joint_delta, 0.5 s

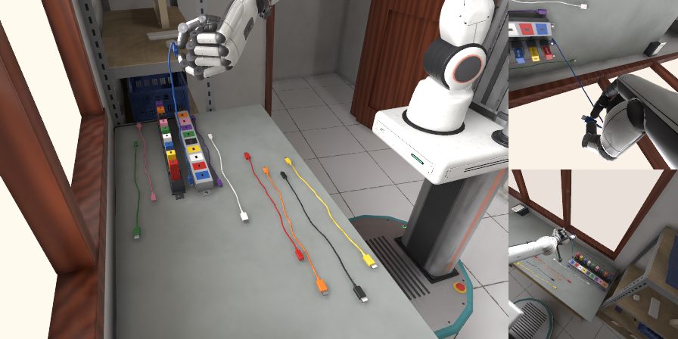R joints 11 5 109 -108 -26 -12, 767 -83 403, 94 -31 -15, 13 73 -67, 1, tips 26 49 155, 26 80 158, 9 64 89, -14 61 79, -31 60 72. Torso joints 566. Base. Camera 838 685 651, -25 -76 -61, -95 31 0

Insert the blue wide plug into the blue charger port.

R500500500500500500499t502516491i502486492m500500500r500500500l501500501 B500561500
